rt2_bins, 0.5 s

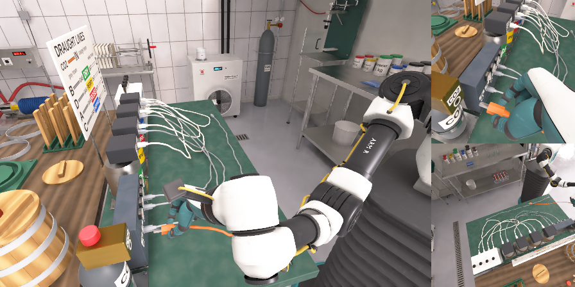R 612 -328 1047, 49 -19 -85, -36 -93 0, 5, tips 17 32 124, 16 60 125, 7 45 62, -10 43 55, -23 42 50. Base. Camera 703 -47 1444, -49 -67 -56, -80 59 -1

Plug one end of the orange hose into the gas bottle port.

0 134 126 119 128 128 127 255 128 128 128 128 128 128 128 128 128 128 128 128 128 128 128 128 128 128
